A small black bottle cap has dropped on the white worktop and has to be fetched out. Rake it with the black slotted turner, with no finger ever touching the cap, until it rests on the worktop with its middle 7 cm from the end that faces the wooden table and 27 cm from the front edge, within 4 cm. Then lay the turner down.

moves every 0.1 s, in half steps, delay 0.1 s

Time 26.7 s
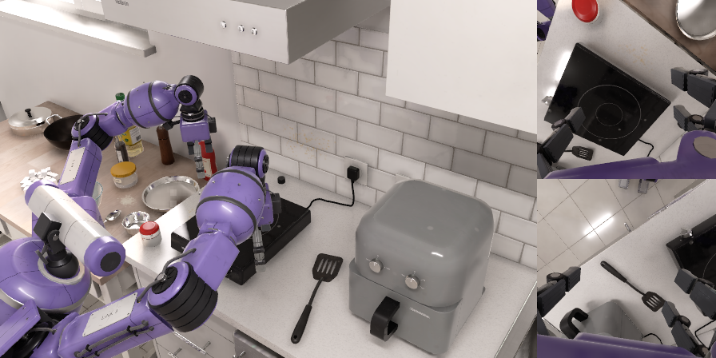C535 R479724496500600500489500599128e451679418 L433731603500600500489500599128e356702609

hold
R500502500 L500502500
Re501496498 Le498494499
Re501492498 Le494486500
Re501488498 Le492480499
R500502500e501486496 L500502500e492478499
Re501482496 Le489472500
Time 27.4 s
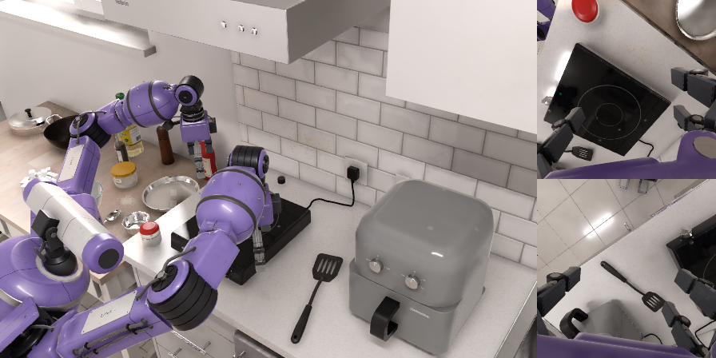C535 R479725496500600500489500599128e451678418 L433732603500600500489500599128e355700609

Re500478496 Le489466500
R500502500e500476496 Le487464499
Re500476496 Le489460500
Re499472497 Le490458498
Re499474497 Le492460499
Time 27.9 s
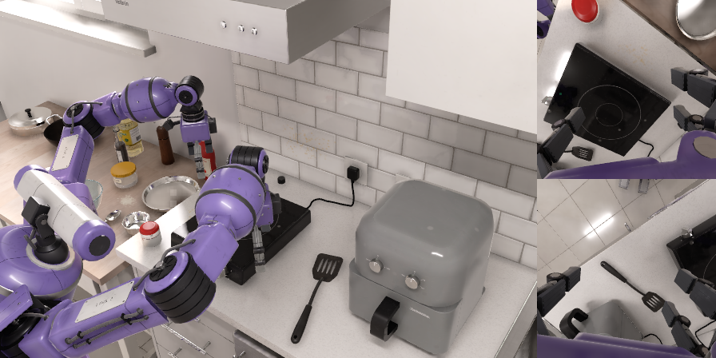C535 R479725496500600500489500599128e451671417 L433732603500600500489500599128e352690609

Re499474497 Le494464500
Re498472499 Le494462500
Re498472499 Le494460500
Re496472500 Le496462500
R500500500e496474500 Le496466499
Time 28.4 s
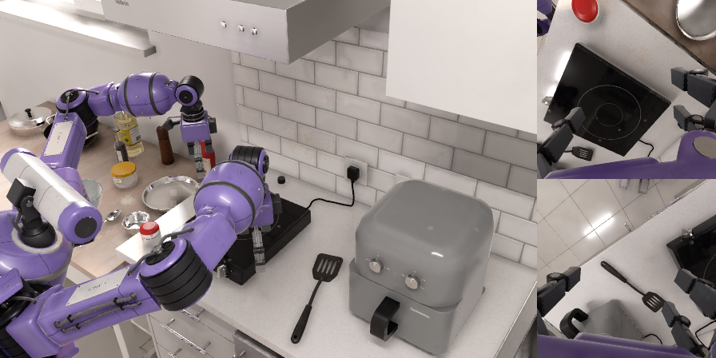C535 R479725496500600500489500599128e451664416 L433732603500600500489500599128e350680609

Re496480500 L500498500e496472499
R500498500e496484500 Le498478499
R500496500e496488499
R500496500e496490499
R500498500e498496499
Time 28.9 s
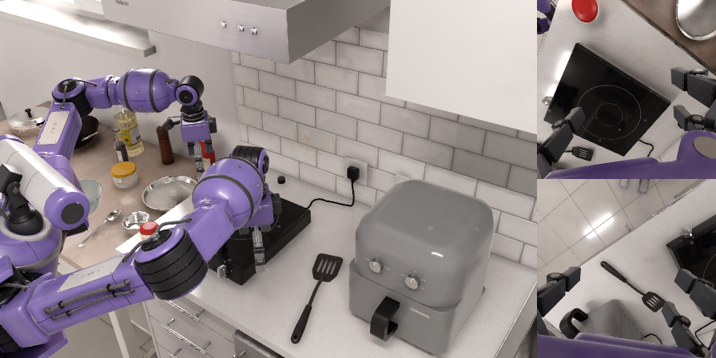C535 R479725496500600500489500599128e450658417 L434732603500600500489500599128e349672609

hold
hold
hold
hold
hold
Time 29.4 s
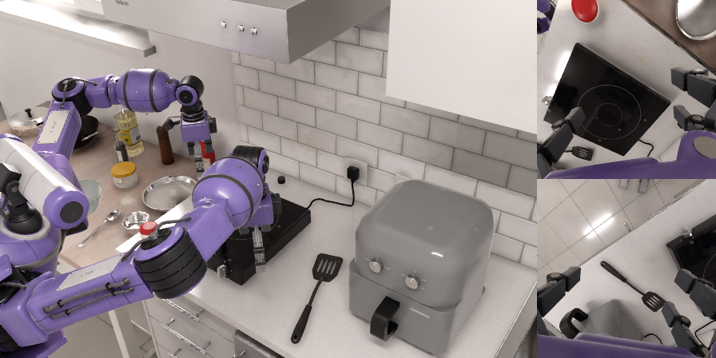C535 R479725496500600500489500599128e450658417 L433732603500600500489500599128e349672609

hold
Le499510504
hold
Le499512504
hold
Le499512504
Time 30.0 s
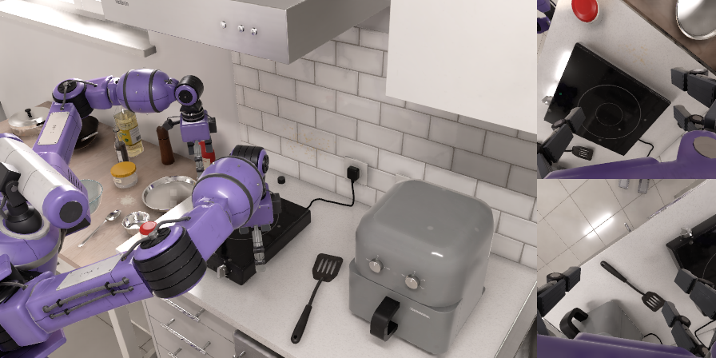C535 R479725496500600500489500599128e450658417 L433732603500600500489500599128e349674609

hold
Le505514504
hold
Le500514504
hold
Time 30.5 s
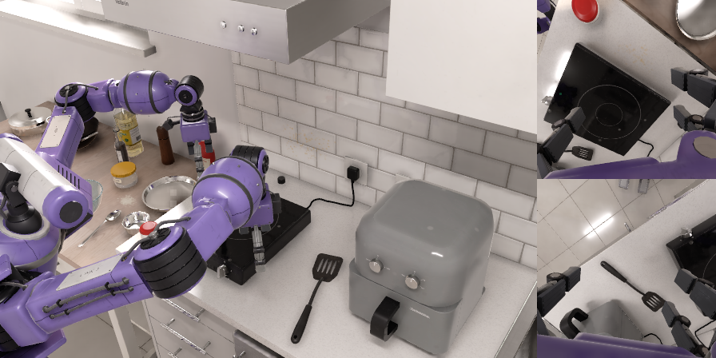C535 R479724496500600500489500599128e450658417 L434731603500600500489500599128e350677610

Le502520505
hold
Le505518504
Le502522505
Le502524505
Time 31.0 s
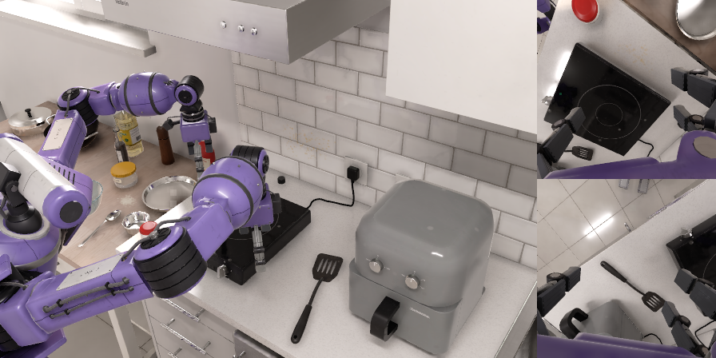C535 R479724496500600500489500599128e450658417 L433732603500600500489500599128e350682611

Le507524505
Le507526505
Le509534506
Le509538506
Le511536504
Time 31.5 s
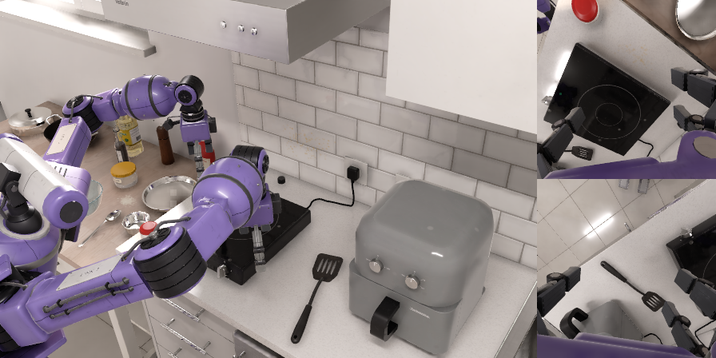C535 R479725496500600500489500599128e450658417 L433731603500600500489500599128e352689613

hold
hold
Le502508501
hold
L501500498
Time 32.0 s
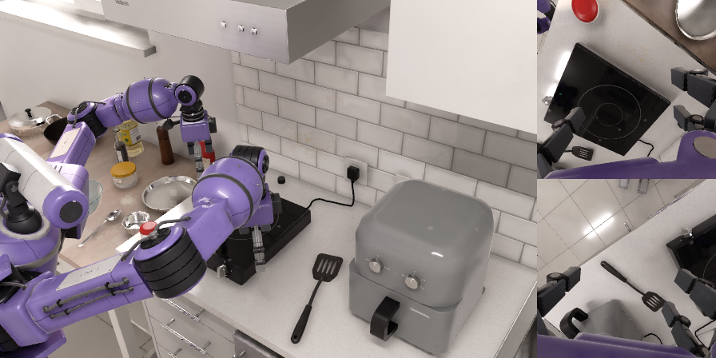C535 R479724496500600500489500599128e450658417 L433731603500600500489500599128e353695613

L501500498500500500460
R492500493 L497508497498504499460
R483500483 L495516491497508497460e485508500
R468500468 L492530482496514494500e474508500
R453498451 L489542470494520493460e468512500
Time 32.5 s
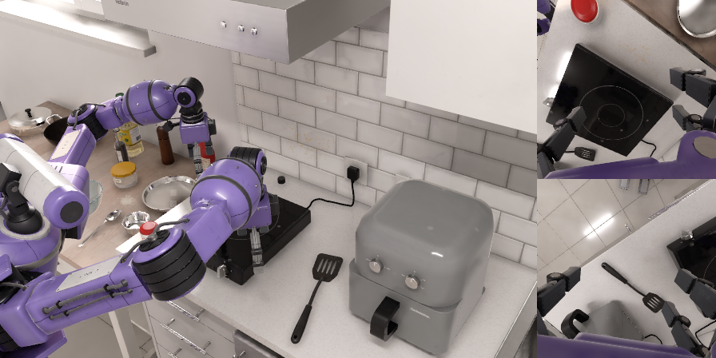C535 R477725494500600500489500599128e449658415 L433733602501600499492501600121e352696613

R439498437 L489550459493526491460e470530501
R429500429 L491550451491532490460e471542501
R432500432 L496546445493534491460
R440500439 L503540439495536491469
R458498455 L512530434497536490500
